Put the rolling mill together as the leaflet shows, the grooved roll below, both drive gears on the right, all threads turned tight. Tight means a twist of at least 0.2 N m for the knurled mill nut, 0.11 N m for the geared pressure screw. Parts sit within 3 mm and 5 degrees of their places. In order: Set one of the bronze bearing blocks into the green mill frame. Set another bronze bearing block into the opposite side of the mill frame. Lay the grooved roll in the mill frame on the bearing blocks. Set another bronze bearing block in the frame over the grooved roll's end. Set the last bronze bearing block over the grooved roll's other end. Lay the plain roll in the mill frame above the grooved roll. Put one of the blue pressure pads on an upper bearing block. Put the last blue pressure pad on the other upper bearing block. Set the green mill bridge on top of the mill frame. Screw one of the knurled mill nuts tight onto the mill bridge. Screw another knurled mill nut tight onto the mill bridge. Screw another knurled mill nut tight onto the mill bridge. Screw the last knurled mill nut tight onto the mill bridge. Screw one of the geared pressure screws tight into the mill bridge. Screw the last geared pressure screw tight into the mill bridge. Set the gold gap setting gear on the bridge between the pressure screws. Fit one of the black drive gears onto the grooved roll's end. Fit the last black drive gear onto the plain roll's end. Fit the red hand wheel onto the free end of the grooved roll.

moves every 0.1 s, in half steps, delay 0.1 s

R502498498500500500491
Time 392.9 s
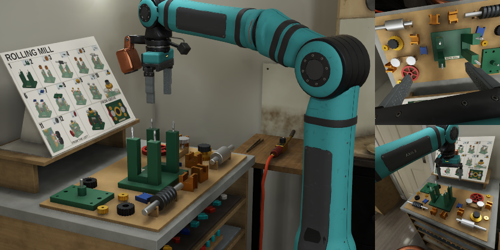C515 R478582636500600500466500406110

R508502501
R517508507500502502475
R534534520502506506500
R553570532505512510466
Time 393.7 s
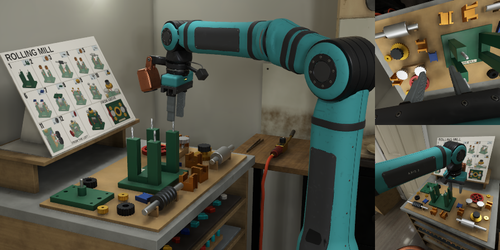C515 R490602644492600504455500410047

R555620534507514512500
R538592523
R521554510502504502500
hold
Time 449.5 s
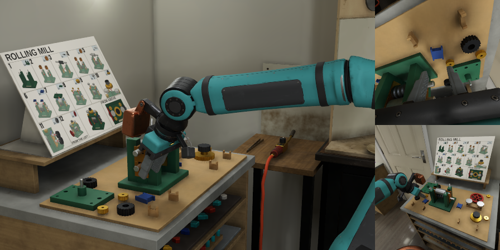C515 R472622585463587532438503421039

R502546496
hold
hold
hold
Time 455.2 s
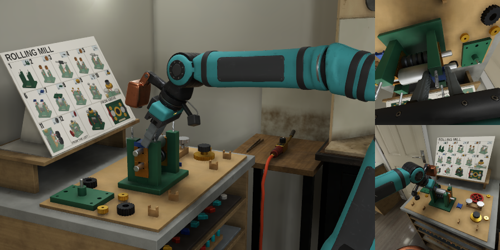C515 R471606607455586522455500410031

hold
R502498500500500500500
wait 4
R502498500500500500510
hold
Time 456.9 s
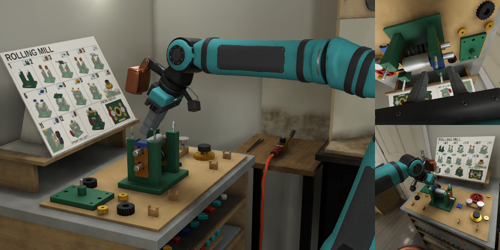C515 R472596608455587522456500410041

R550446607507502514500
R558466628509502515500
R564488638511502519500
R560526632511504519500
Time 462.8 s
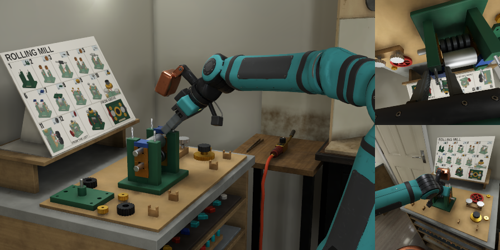C515 R483604630438572531456500410031

R502510498
R502510498
R504508498
hold
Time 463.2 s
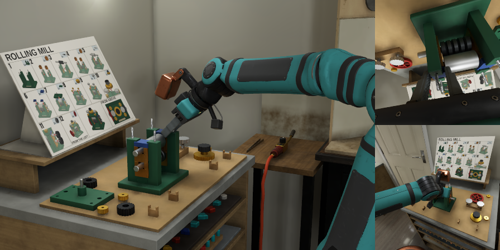C515 R483606630438572531456500410031

hold
hold
R502498500500500500500
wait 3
R502498498500500500510
hold
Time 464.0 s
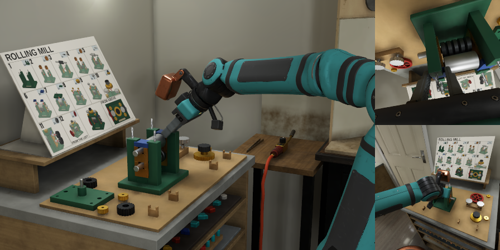C515 R483606630438572531456500410031

hold
hold
R502494500
R502482500
R502462500498502500500
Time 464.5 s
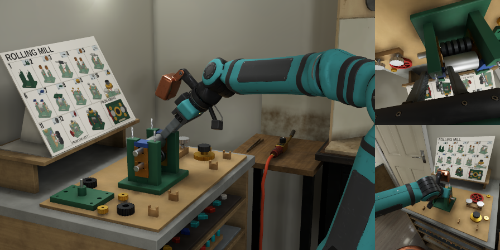C515 R483606629438572531456500410041

R500430496492508499500
R493402490482516497500
R472392474469530494500
R449398458459540491497
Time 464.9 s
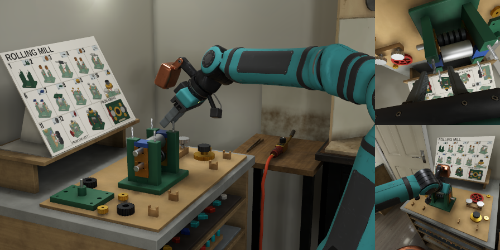C515 R483596629440574530452496412041

R425428441453550489500
R413462430451556488500
R406496425451562486500
R402522421453568483500
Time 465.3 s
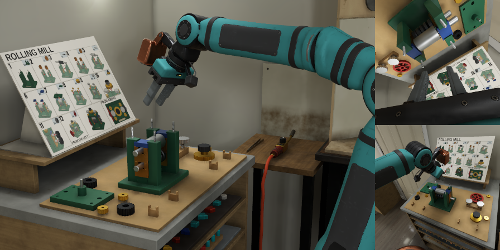C515 R471582620452584524430480432038

R402542419452574481500
R400562417454582477500
R399578415454588475500
R400596417460590471500
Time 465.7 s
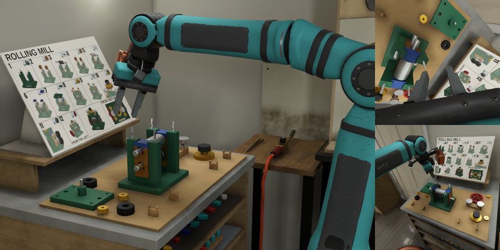C515 R454588607471594516406475475038

R404608419466586470500
R416622428474574472500
R429630439482558477500
R453624457489538485500
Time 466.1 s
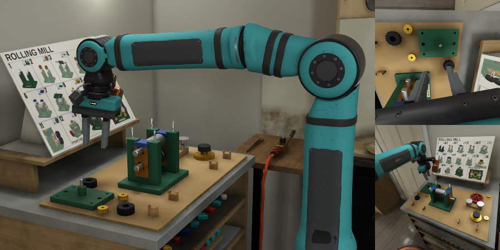C515 R435609592495600504406494533038

R472606474
R489580491
R498560496
R502536500
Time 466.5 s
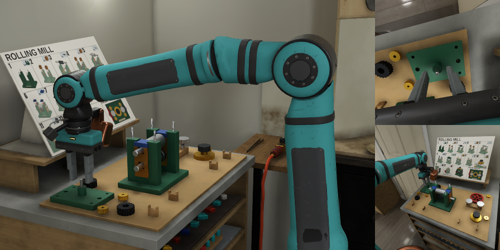C515 R430626588501600500410500544038

R502518500
hold
hold
R502504500
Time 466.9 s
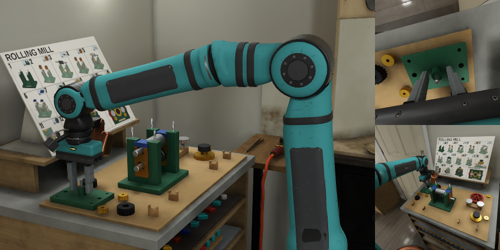C515 R430631588500600500410500544038

R504510500
R504510498
R502506498
hold
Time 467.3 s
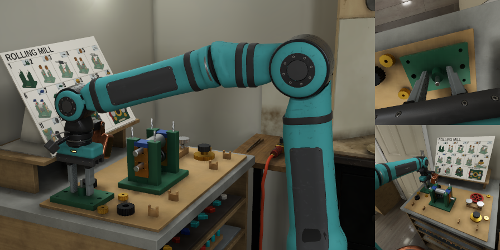C515 R430633588500600500410500544038

R502500500500500500462
R502498500
hold
hold
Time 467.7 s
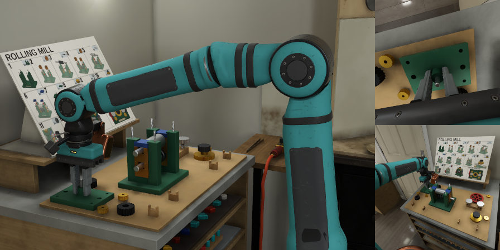C515 R430633588500600500410500544022

R502494500
R502482500
R502464500500498500500
R504426500500486500500
R506390502500468502500
R513354507500446502500
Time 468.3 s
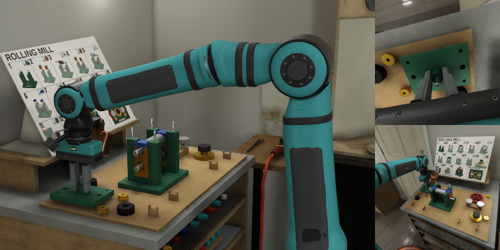C515 R430629588501600500409501542022

R521342514500428502500
R536342525500412502500
R551352536500404502500
R570368551500398500500
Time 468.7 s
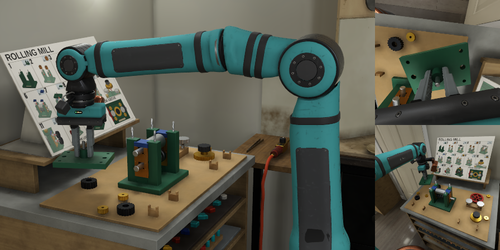C515 R433605590500600500400500504022

R587384562500396500500
R602412575500398500500
R612436582500404502500
R621466587500414502500
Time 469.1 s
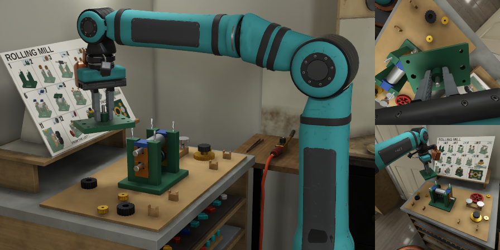C515 R447586600500600500416500445022

R621490587500426500500
R608514578502448500500
R589528564502468500500
R557532538
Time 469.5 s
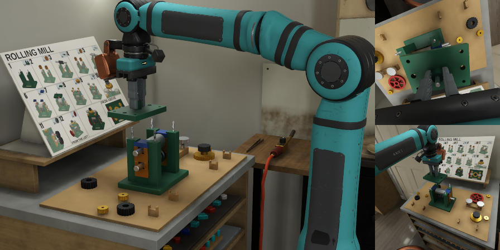C515 R467584615500600500450500413022

R531528518
R510516505
R504504500
hold
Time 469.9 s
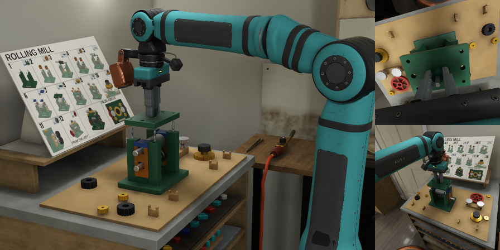C515 R474590620500600500456500410022

R502490498500500500500
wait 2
R502492498500496500500
R502496496500492500500
R502500496
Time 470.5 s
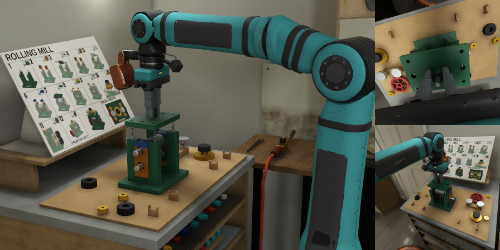C515 R474591620500600500456500410022

R502502498
R502504498
R502504498
R502504498
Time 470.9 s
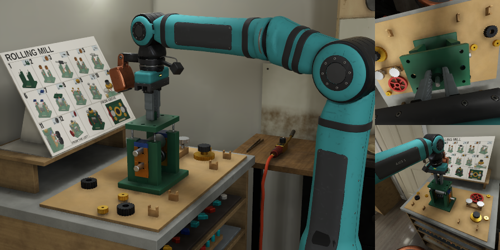C515 R474593620500600500459500409022

R502502498
R502502498
R502502498
R502502498
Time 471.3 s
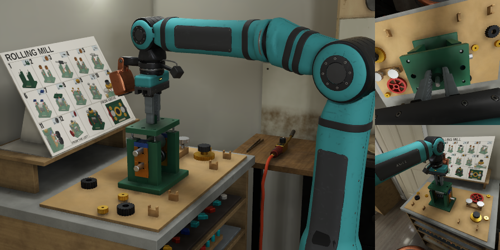C515 R474595620500600500459500409022

R502504498
R502504498
R502504498
R502502498
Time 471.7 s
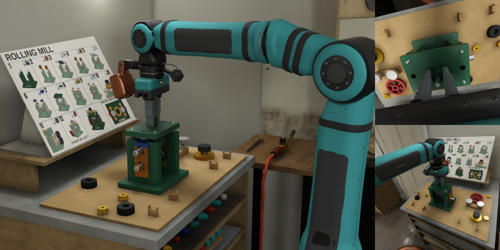C515 R474597620500600500459500409022

R502502498
R502502498
R502502498
hold
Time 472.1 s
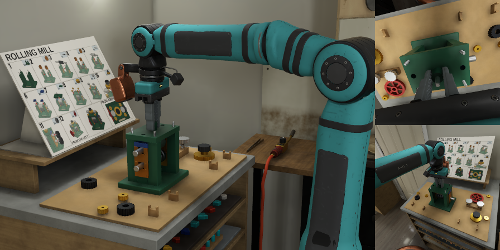C515 R474599620500600500459500409022

hold
R502490498
hold
hold
hold
R502498498500500500514
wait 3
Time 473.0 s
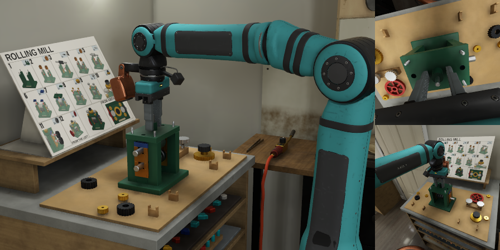C515 R474599619500600500459500409036

hold
R502490498
R502478500
R500454498500498500500
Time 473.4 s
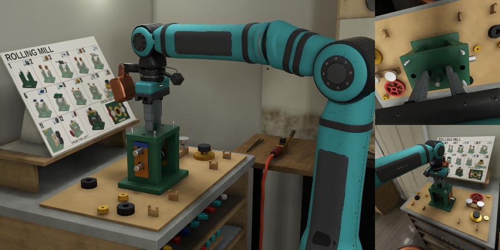C515 R474599619500600500459500409036

R500430498500496502500
R493412482500488500500
R484406467500480500503
R469436438500470500500
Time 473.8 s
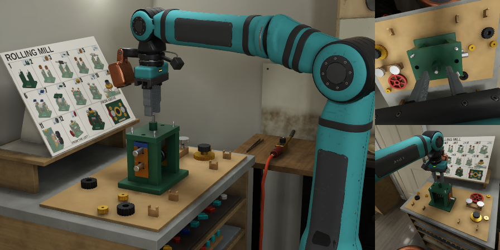C515 R473587618499600500463500407036

R456480417500464500500
R449534402500456500500
R446572400500448500500
R453604409500444500500
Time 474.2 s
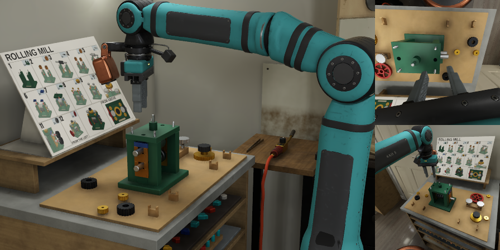C515 R466585605500600500484500401039

R458620421500442500500
R467634436498446500500
R474640448498450500500
R481640463498460500500
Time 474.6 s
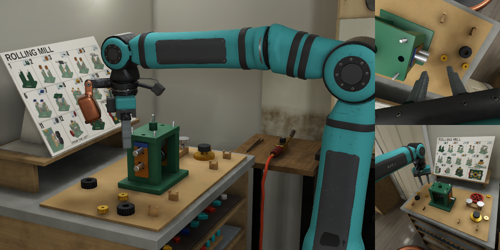C515 R458606592500600501518501402039

R488632475500470502500
R495604484500482502500
R499572492
R502538496
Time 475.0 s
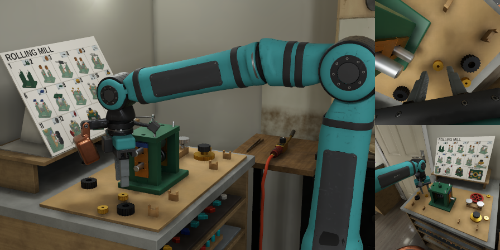C515 R456627587500600501535500406039

hold
hold
hold
R502512500
R502526500
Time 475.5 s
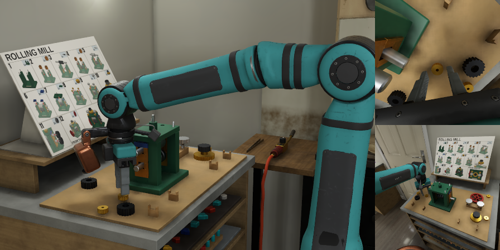C515 R456631587500600500535501406039

R502532500
R502526500
R502514500
R502506500500500500461
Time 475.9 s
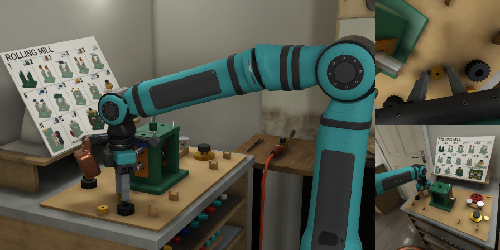C515 R456636587500600500535500406039

hold
hold
hold
R502494498
R502480498500498500500
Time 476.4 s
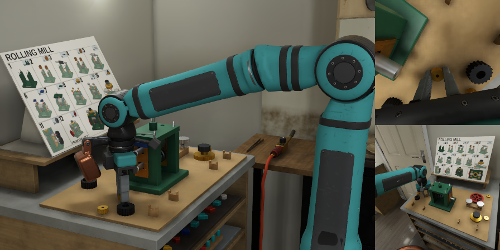C515 R456637587500600500535500406024

R502458500500492500500
R502426502500464500500
R504400504500432500500
R511388507500402500500
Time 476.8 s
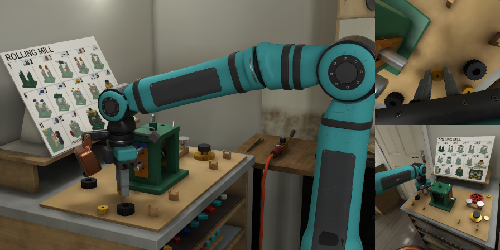C515 R456631587500600500541500409024

R515388511500384500500
R521396514500376498500
R526402520500374498500
R532408526500376498500
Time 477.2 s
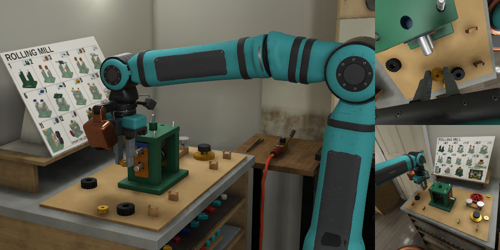C515 R458612589499600500587501451024

R538412531500378500500
R551420540500380500500
R562428550500384500500
R566450555502408498500
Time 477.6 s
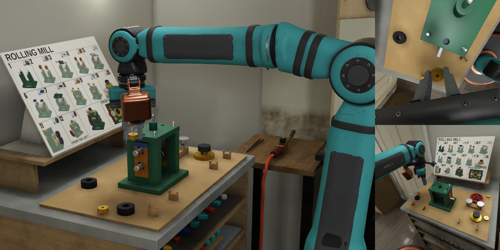C515 R464597594499600500597501523024

R562474554502438498500
R545504539502470498500
R528522522
R513524507
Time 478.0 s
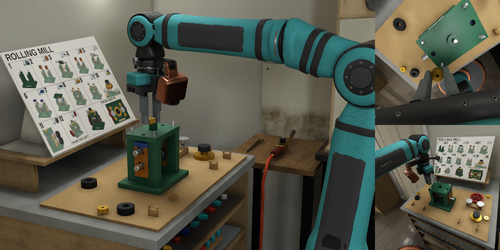C515 R475592604500600500577500564024

R506514502
hold
hold
hold
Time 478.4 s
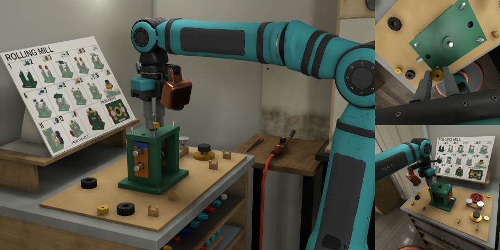C515 R476594604500600500577500564024

R500500498
R500504498
R502508500
R502512500
R502512500500498502500
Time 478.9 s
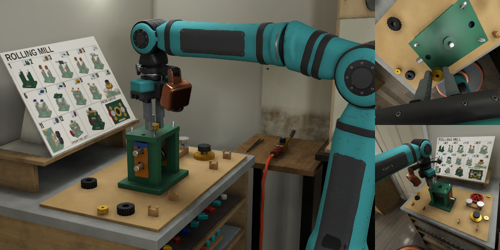C515 R476596604500600500577500564024

R502512498
R502512498
R502512498
R502510500
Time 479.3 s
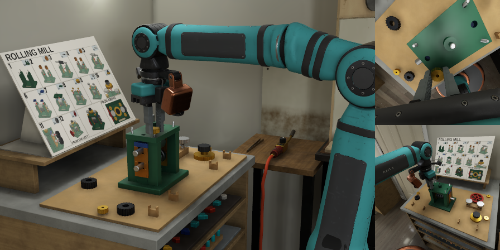C515 R476598604500600500577500564024

hold
hold
R502498500
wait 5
R500498500500546500500
R500498500500590500500
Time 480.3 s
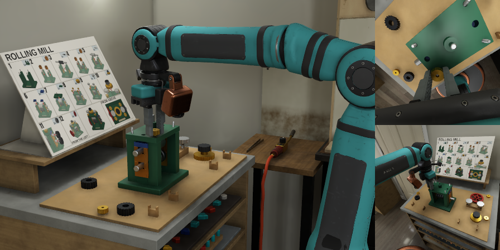C515 R476599604500600500577500564024

R500498500500626500500
R502498500500634500500
R502498500500636500500
R502498500500636500500
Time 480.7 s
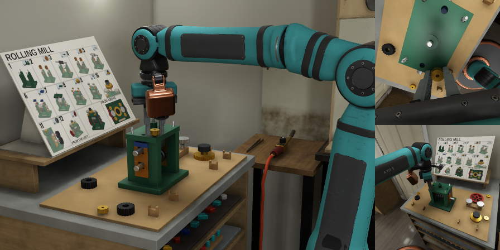C515 R476599604500600500600500508024

R502498500500634500500
R502498500500634500500
R502498500500634500500
R502498500500634500500
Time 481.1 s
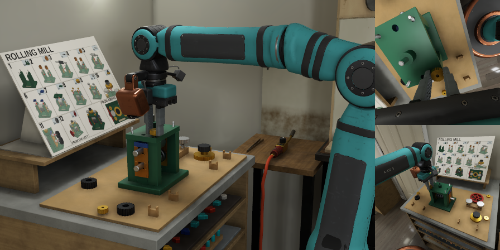C515 R476599604500600500567500426024

R502498500500634500500
R502498500500634500500
R502498500500636500500
R502496498500636500500
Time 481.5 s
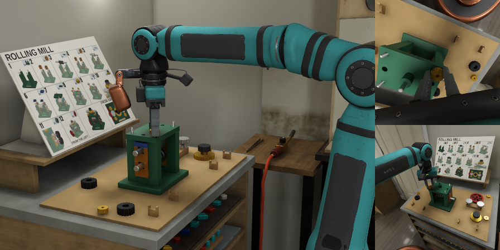C515 R476599604500600500503500400024

R502496498500634500500
R502496498500634500500
R502496498500634500500
R502496498500634500500
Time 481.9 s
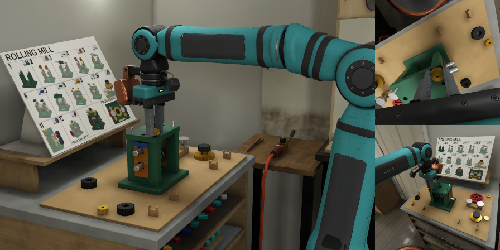C515 R476599604500600500430500429024

R502496498500634500500
R502496498500634500500
R502496498500636500500
R502496498500634500500
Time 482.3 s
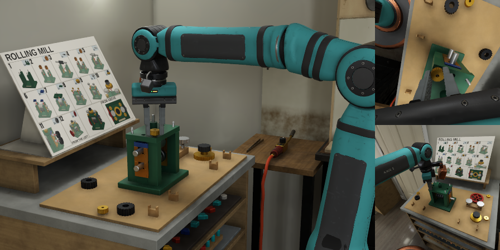C515 R476599604500600500400500502024

R502496498500634500500
R502496498500634500500
R500496498500636500500
R500496498500636500500
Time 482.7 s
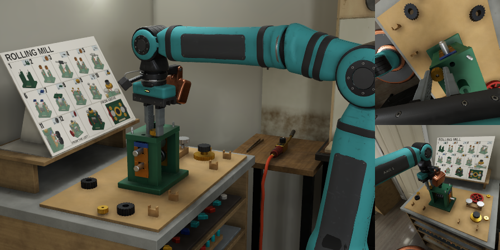C515 R476599604500600500440500580024

R500496498500634500500
R500496498500634500500
R500496500500614500500
R500496500500572500500
